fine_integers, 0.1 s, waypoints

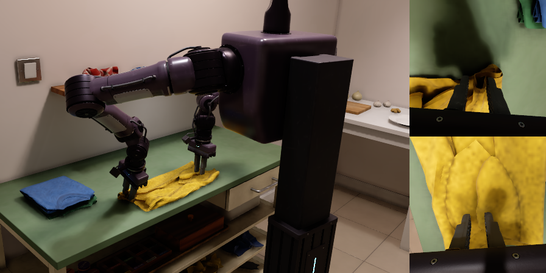R 481 -83 815, 2 6 -100, 98 17 3, 20. L 458 243 811, 34 1 -94, 92 18 34, 26. Base. Camera -736 837 1492, 75 -58 -33, -60 -80 4
48133,-8336,81546,-20062,-23904,-902,2017,45834,24333,81074,18323,21944,3349,2596,0,0,0

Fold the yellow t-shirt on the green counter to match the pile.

47433,-8437,83046,-19974,-23922,-1049,2817,45134,24232,82574,18806,21904,3104,2598,-5,34,2
